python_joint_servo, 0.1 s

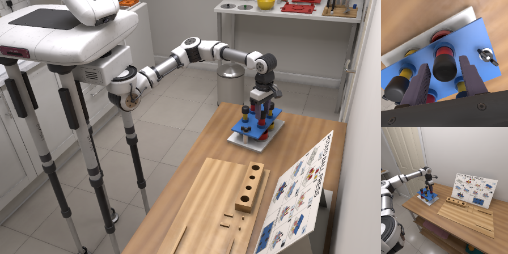R joints -64 105 87 87 75 94 3, 767 179 139, 0 0 -100, -46 -89 0, 43. Torso joints 607. Base. Camera 1005 -1051 967, -34 74 -58, 92 38 -6
arm.servo_j([-1.110, 1.825, 1.517, 1.519, 1.317, 1.635, 0.051])
arm.gripper.move(0.043)
torso.move(0.607)
base.move(0.000, 0.000, 0.000)

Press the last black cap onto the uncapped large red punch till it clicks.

arm.servo_j([-1.110, 1.864, 1.482, 1.500, 1.282, 1.675, 0.058])
